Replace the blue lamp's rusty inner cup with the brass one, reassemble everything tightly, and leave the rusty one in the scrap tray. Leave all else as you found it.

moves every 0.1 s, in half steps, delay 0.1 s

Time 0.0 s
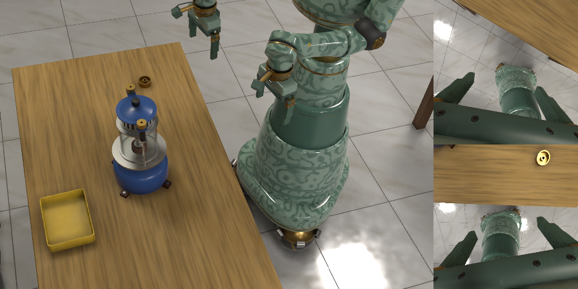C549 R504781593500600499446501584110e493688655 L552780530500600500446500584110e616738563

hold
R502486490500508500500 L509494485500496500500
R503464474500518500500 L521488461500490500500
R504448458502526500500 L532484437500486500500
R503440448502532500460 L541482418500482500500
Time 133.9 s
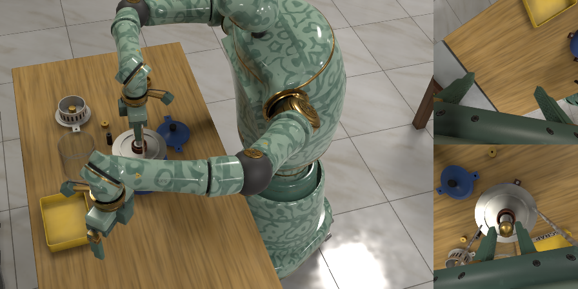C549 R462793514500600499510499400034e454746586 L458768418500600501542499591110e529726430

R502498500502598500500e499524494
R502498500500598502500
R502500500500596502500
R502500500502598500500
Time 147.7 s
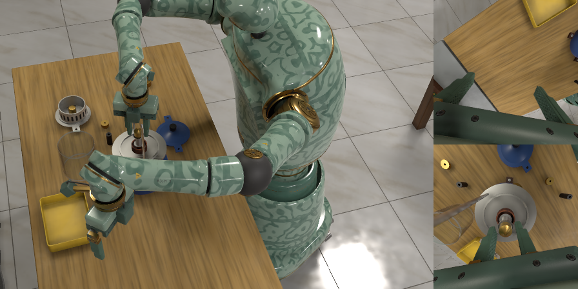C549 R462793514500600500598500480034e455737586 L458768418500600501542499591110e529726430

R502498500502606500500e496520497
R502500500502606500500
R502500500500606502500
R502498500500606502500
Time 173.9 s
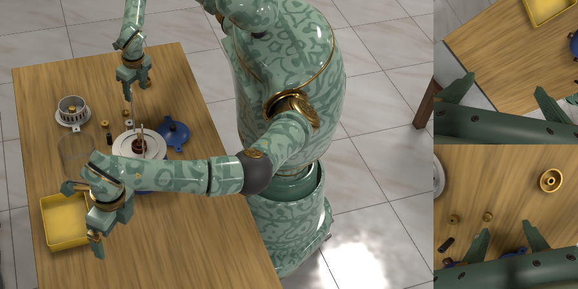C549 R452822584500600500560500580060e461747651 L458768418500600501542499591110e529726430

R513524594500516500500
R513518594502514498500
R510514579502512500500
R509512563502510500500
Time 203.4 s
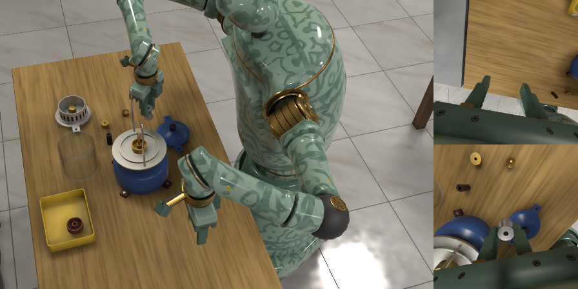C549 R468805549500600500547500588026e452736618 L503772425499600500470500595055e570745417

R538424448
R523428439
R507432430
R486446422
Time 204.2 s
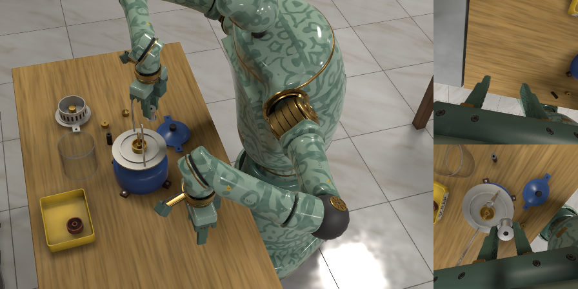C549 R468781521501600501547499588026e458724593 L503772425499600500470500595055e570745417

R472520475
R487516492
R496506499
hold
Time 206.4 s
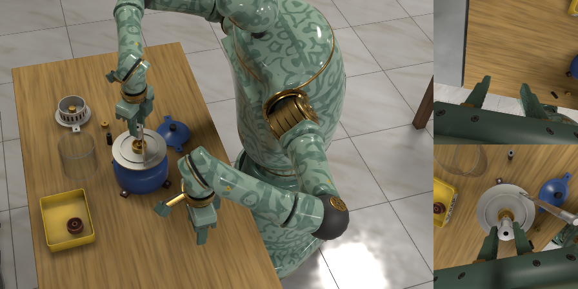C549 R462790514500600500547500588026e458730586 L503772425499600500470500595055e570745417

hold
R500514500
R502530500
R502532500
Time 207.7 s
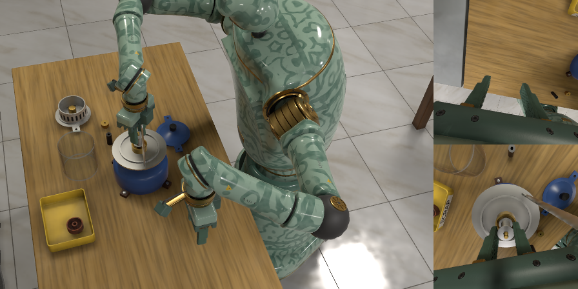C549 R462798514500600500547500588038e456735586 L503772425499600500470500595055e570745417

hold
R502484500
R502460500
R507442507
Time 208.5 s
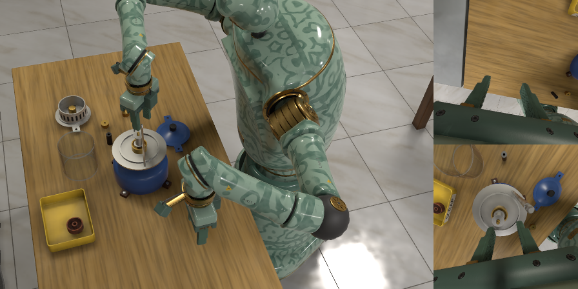C549 R465784519500600500550500587039e458726591 L503772425499600500470500595055e570745417

R519480599502512500500
R502506602502512498500
R484532597502512498500e485532595
R471552590502512498500e490540590
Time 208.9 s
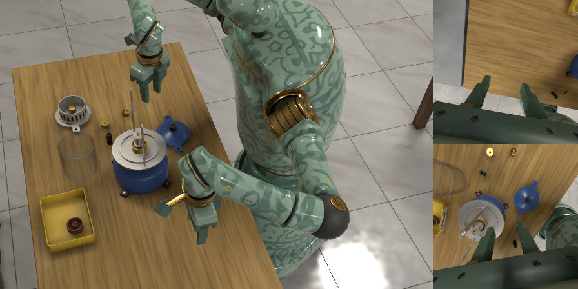C549 R469779539499600499557501582039e456723611 L503772425499600500470500595055e570745417

R465562581500512500500
R461570570500512500500
R458574562502512500500
R455578557502512500500
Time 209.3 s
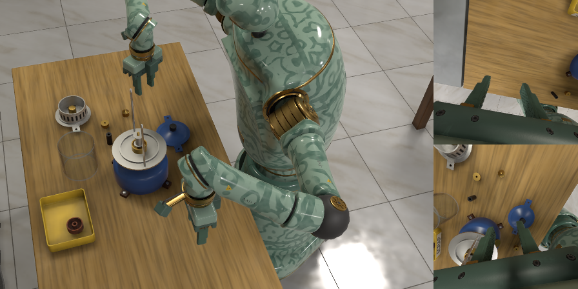C549 R461792557500600499565501576039e455732629 L503772425499600500470500595055e570745417

R454580553502512500500
R453582546500510500500
R454588542500510500500
R459582535500510502500
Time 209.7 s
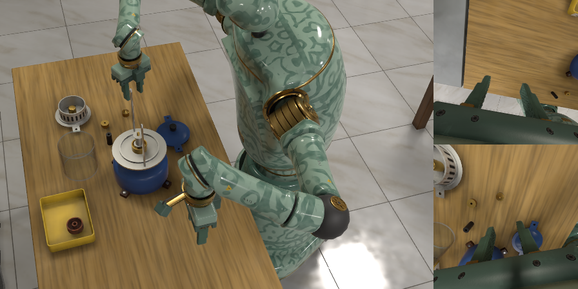C549 R451811568500600500571500570039e456743640 L503772425499600500470500595055e570745417

R469568523500510502500
R481544513
R493518507
hold
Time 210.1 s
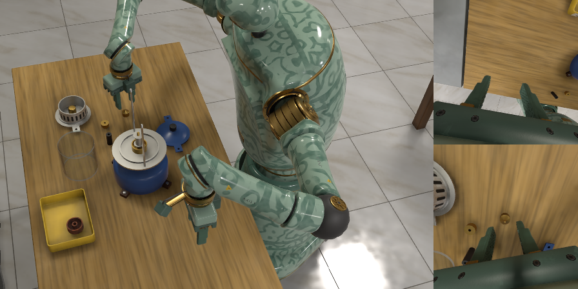C549 R444826574500600500575500566039e456751643 L503772425499600500470500595055e570745417

hold
hold
R500514500
R500528500502502500500
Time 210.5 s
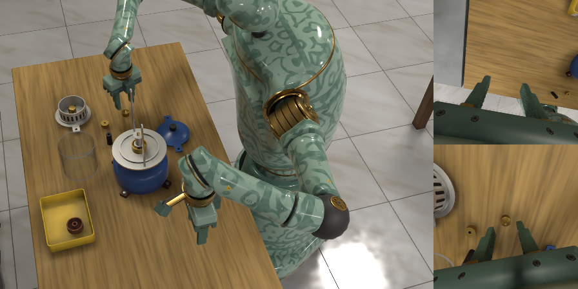C549 R444826574500600500575500566039e456751643 L503772425499600500470500595055e570745417

R500536500
R500534498
R502528500
R502520500
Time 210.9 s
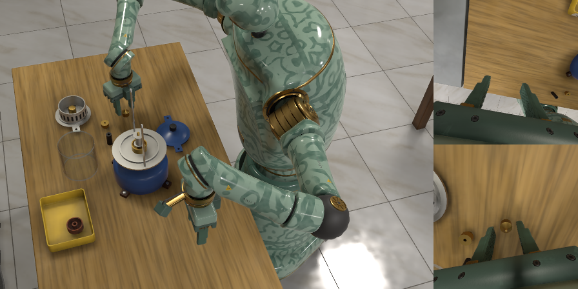C549 R443834574500600501576500565039e455755641 L503772425499600500470500595055e570745417

hold
hold
hold
R500498502500500500461
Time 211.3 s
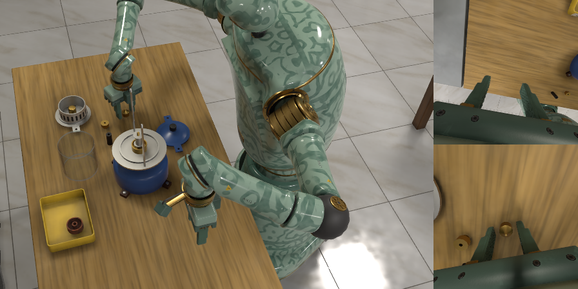C549 R444836574500600501576500565039e455757641 L503772425499600500470500595055e570745417

hold
hold
R502500500
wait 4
R500474498500494500500
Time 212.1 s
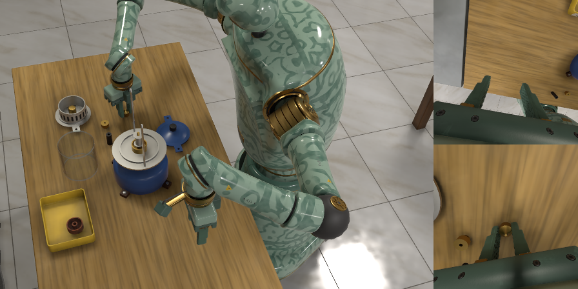C549 R444836574500600500576500565022e455757641 L503772425499600500470500595055e570745417

R499448494498486500500
R497436483498474500500
R494434475500466500500
R493432470500464500500
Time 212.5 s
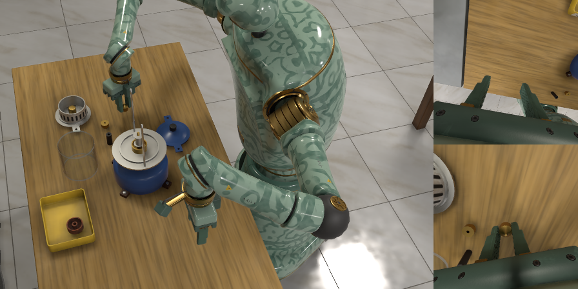C549 R443827572500600500568500573022e455751641 L503772425499600500470500595055e570745417

R494434468500464500500
R492436466500464500500
R491436462500462500500
R493440462500464500500
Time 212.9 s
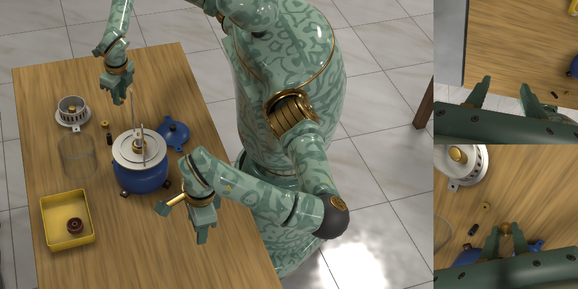C549 R441812565500600500545500589022e454742635 L503772425499600500470500595055e570745417

R493440460500464500500
R493442458500464500500
R494442454500462500500
R497446451500462500500
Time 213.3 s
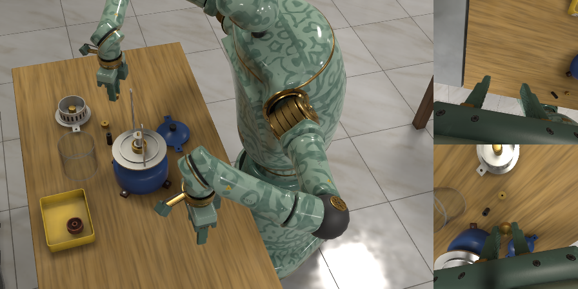C549 R440799556500600500518500598022e454735627 L503772425499600500470500595055e570745417

R501450449500464500500
R506454444498464500500
R511460441498464500500
R515466440500462500500
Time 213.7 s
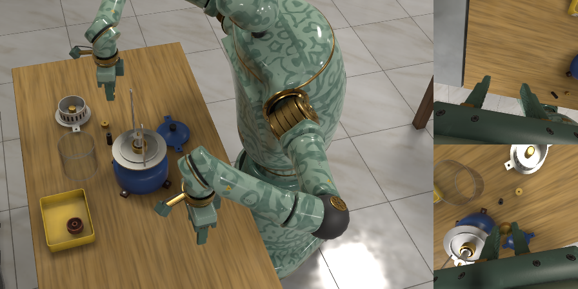C549 R440788544500600500489500599022e454728615 L503772425499600500470500595055e570745417

R523472439500464500500
R532482439498464502500
R537490440498462502500
R543498443500462500500
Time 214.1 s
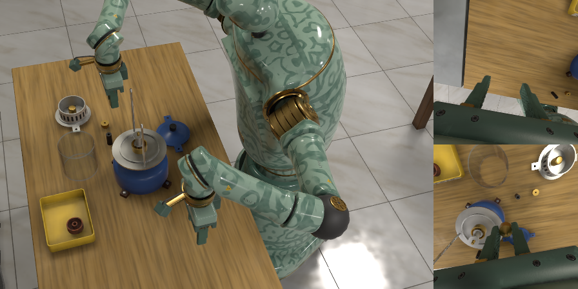C549 R445782531500600500462500592022e456724602 L503772425499600500470500595055e570745417

R548504448500464500500
R553510453498464500500
R552516459498464500500
R542524471500472500500
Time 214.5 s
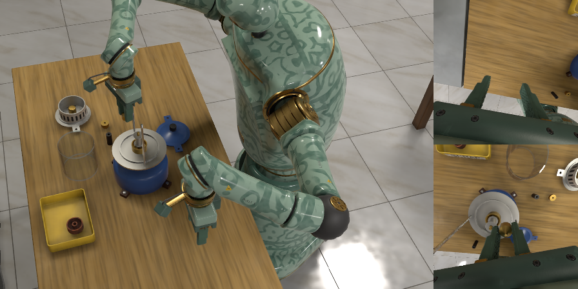C549 R455783518500600500437500577022e458724591 L503772425499600500470500595055e570745417

R528526483500482500500
R514516492
R504504499500498500500
R502500500
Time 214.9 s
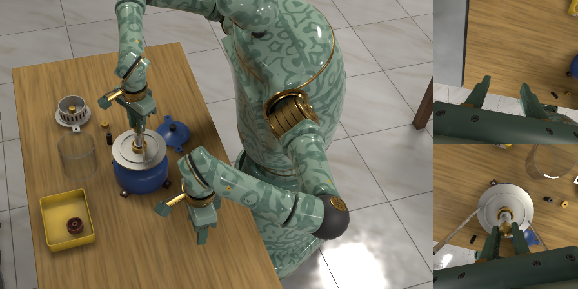C549 R462788514500600500426500567022e459727586 L503772425499600500470500595055e570745417

hold
hold
R502502502
R502506502
R502508500
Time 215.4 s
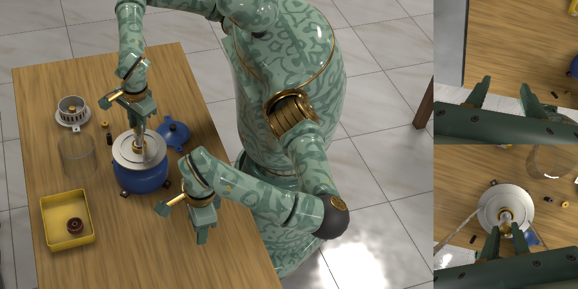C549 R462789514500600500425500567022e459727586 L503772425499600500470500595055e570745417

R502508500
R500508500
R500508502
R502508502
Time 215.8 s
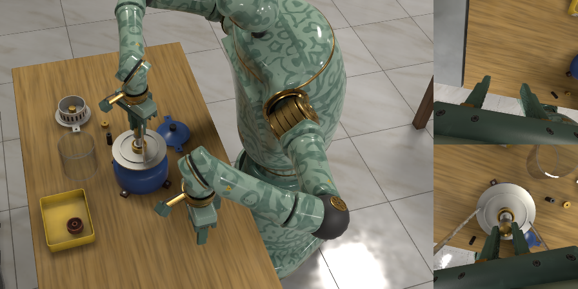C549 R462791514500600500426500567022e458728586 L503772425499600500470500595055e570745417

R502506500
R500504500
hold
hold
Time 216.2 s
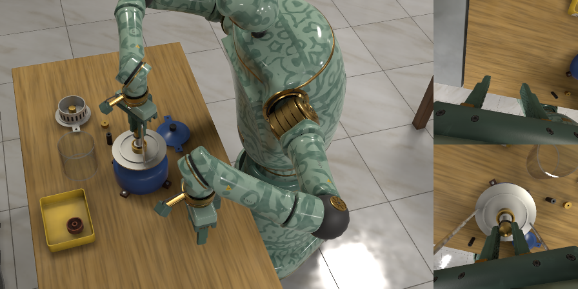C549 R462792514500600500426500567022e458729586 L503772425499600500470500595055e570745417

hold
R500500500500544500500
R500502500500590500500
R500502500500602500500
R500502500500604500500
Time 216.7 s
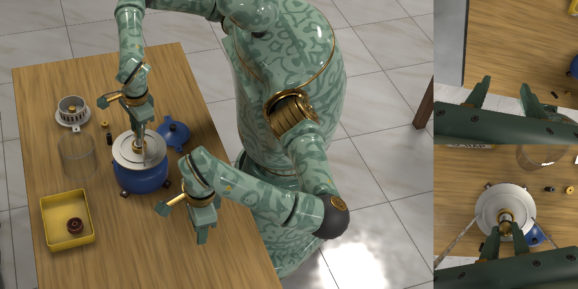C549 R462792514500600500452500587022e458729586 L503772425499600500470500595055e570745417

R500502500500606500500
R500502500500606502500
R500502500500604502500
R500504500500604500500
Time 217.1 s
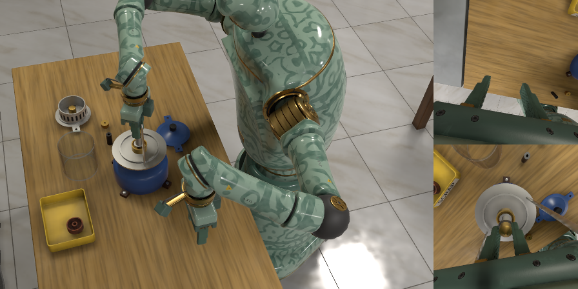C549 R462792514500600500530500595022e457731586 L503772425499600500470500595055e570745417

R500504500500604500500
R500504500502606502500
R500504500502606500500
R500504500502606500500e494520497
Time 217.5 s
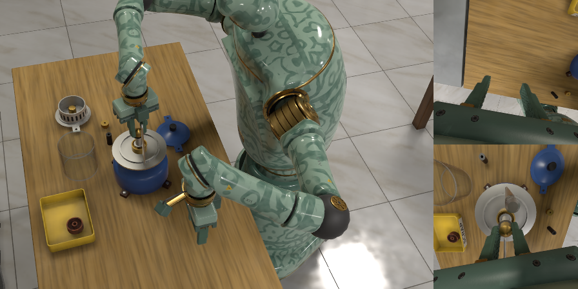C549 R462792514500600500589500545022e457732586 L503772425499600500470500595055e570745417

R500504500502604500500
R500504500500606500500
R500504500502606500500
R500504500502606500500
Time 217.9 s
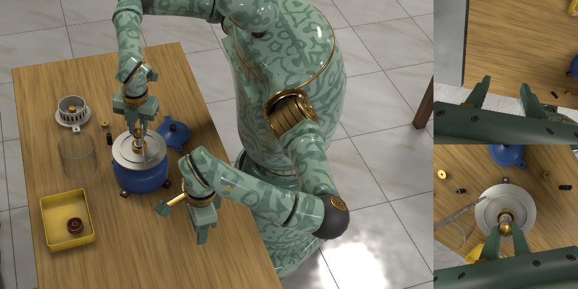C549 R462792514500600500594499467022e456736586 L503772425499600500470500595055e570745417

R500504500502606502500
R500504500502604502500
R500504500502604500500
R500504500502606500500
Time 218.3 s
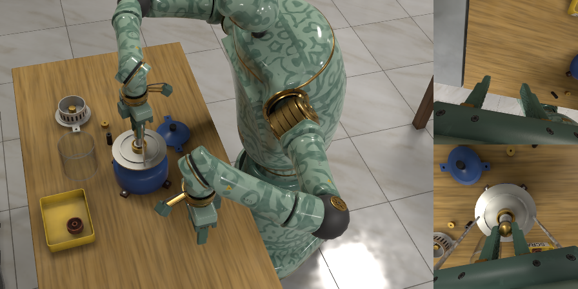C549 R462792514500600499541499409022e455738586 L503772425499600500470500595055e570745417

R500504500502604500500
R500504500502604500500
R502504500502606500500e497524493
R502502500502606500500
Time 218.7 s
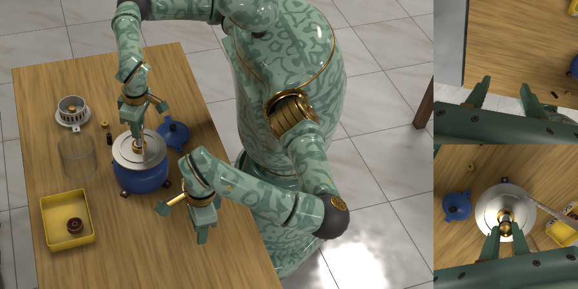C549 R462792514500600499463499407022e454742586 L503772425499600500470500595055e570745417

R502502500502604498500
R502502500502606498500
R502502500502604498500
R502502500502598498512
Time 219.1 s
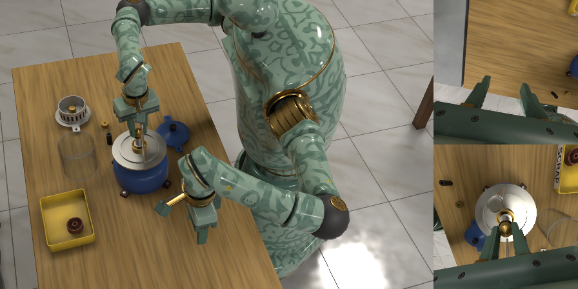C549 R462792514500600499407499463022e454746586 L503772425499600500470500595055e570745417

R502502500502560498500
hold
hold
R502498502
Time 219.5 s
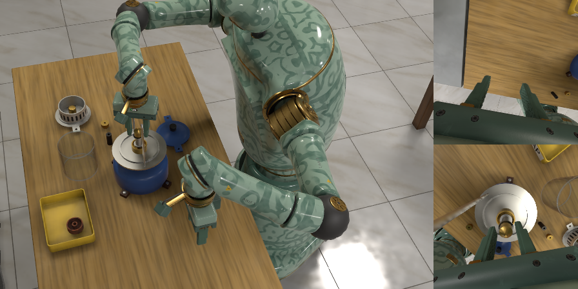C549 R462793514500600500400500510034e453749585 L503772425499600500470500595055e570745417

R502498502500500500500
hold
hold
R500498500500456500500
R500500500500412500500
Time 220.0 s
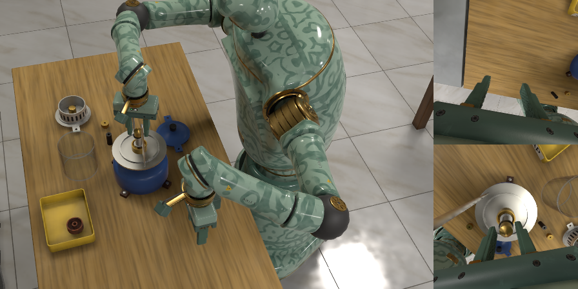C549 R462793514500600500400500505034e453749585 L503772425499600500470500595055e570745417

R500500500500398500500
R502498500500396500500e502486502
R502498500500394498500
R500498500498396498500
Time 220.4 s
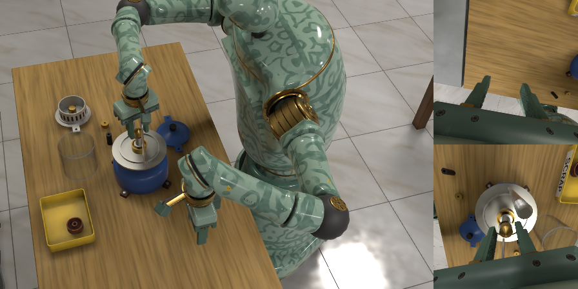C549 R462793514500600500426500433034e454745585 L503772425499600500470500595055e570745417

R500498502498396500500
R500498502500396500500
R502500500500398500500
R502498500498398500500
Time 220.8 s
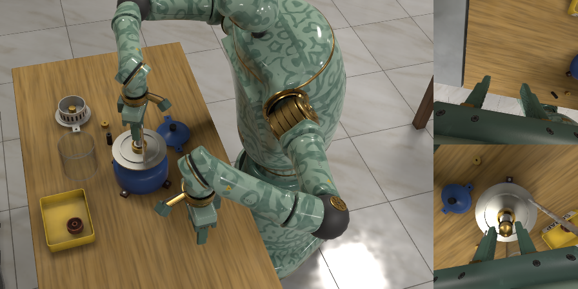C549 R462793514500600500496500400034e455741586 L503772425499600500470500595055e570745417

R500498502500396500500
R500498500500396500500
R502498500500396498500
R502498500500396500500
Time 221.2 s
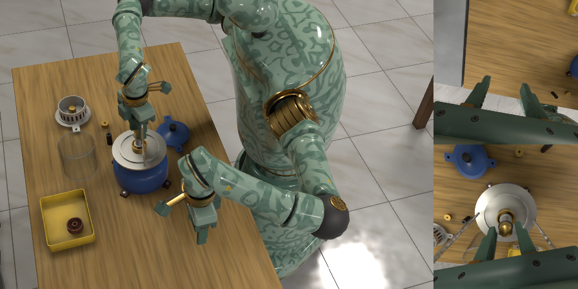C549 R462793514500600500569500428034e455737586 L503772425499600500470500595055e570745417

R500500500498396500500
R500500500498396498500
R500498502500396498500
R502498500500398500500
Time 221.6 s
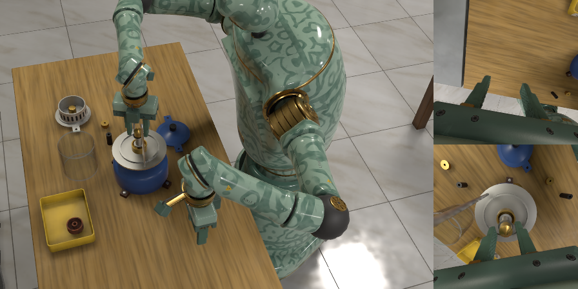C549 R462793514500600500600500499034e456734586 L503772425499600500470500595055e570745417

R502498500500396500500
R500498502498396500500
R500498500498396500500
R500500500500398500500
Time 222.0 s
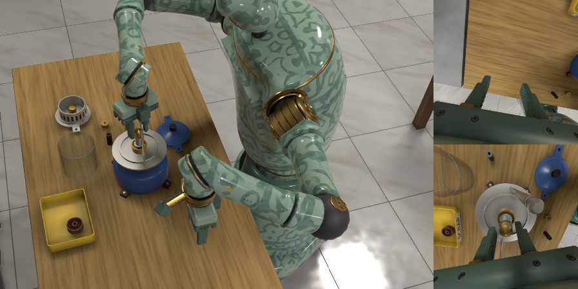C549 R462793514500600500570500572034e457731586 L503772425499600500470500595055e570745417

R502500500500398500500
R502498502500398500500
R500498502500396498500
R500498500500398498500
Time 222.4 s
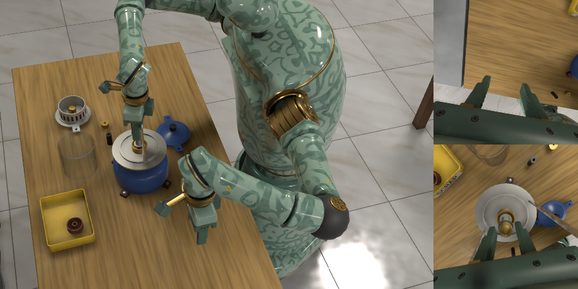C549 R462793514500600500498500600034e458730586 L503772425499600500470500595055e570745417

R502498500500398500500
R502498500500404500500
R502498500500440500500
R500500500
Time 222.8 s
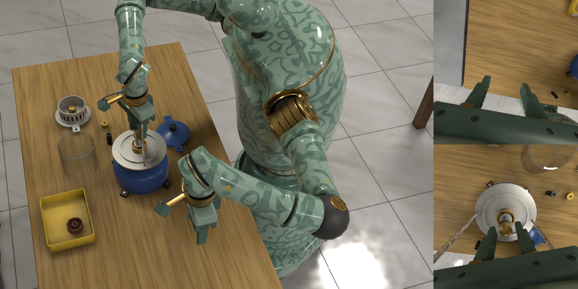C549 R462793514500600500432500573034e458728586 L503772425499600500470500595055e570745417

hold
R500498500500500500466
R502498500
hold
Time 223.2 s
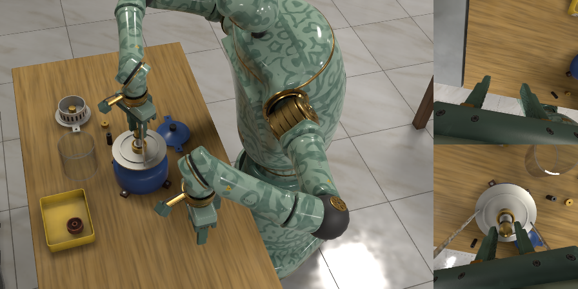C549 R462793514500600500429500570022e458728586 L503772425499600500470500595055e570745417

hold
R502500502500508500500
R502500502500546500500e495510503
R502500502500586500500
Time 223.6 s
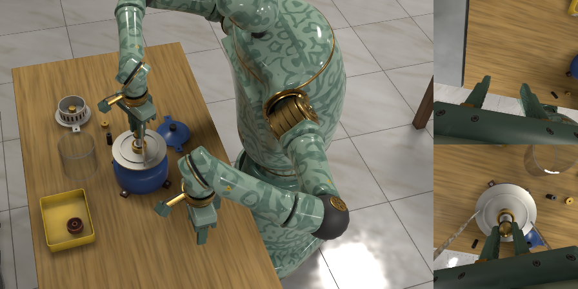C549 R462793514500600500441500581022e458729586 L503772425499600500470500595055e570745417

R502500502500604500500
R502500500500608502500
R502500500502606502500
R502500500502606500500
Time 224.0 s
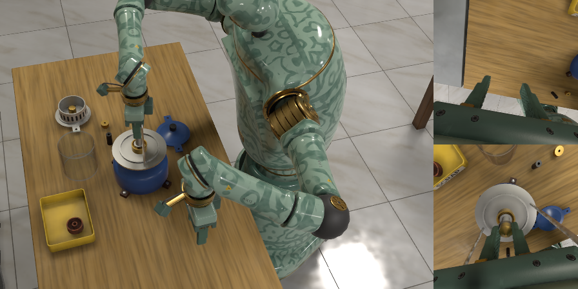C549 R462793514500600500507500600022e458730586 L503772425499600500470500595055e570745417

R502500500502606500500
R502500500502606500500
R502500500502606500500
R502500500502606500500
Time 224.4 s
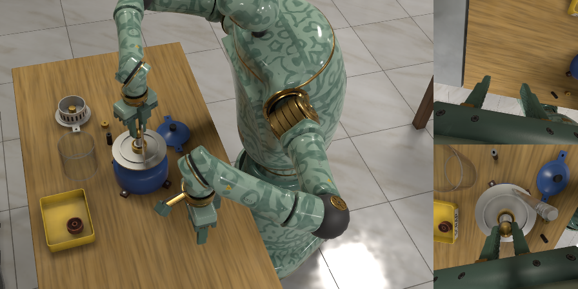C549 R462793514500600499577500563022e457732586 L503772425499600500470500595055e570745418

R502500498502608500500e496514499
R500500498502606500500
R500500498502608500500
R500500498500606500500
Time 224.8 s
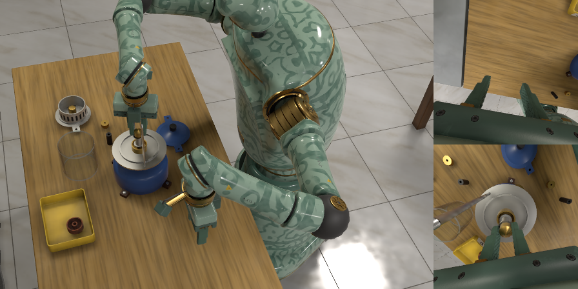C549 R462793514500600500599500487022e456734586 L503772425499600500470500595055e570745417

R500500498500608500500
R500500498500608502500
R500500498502608502500
R498500500502606500500e496518497
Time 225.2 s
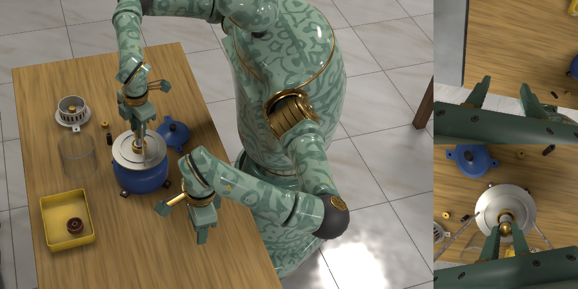C549 R462793514500600500557500418022e455736586 L503772425499600500470500595055e570745417

R498500500502604500500
R498500500502606502500
R498500500502608502500
R498500500502606500500
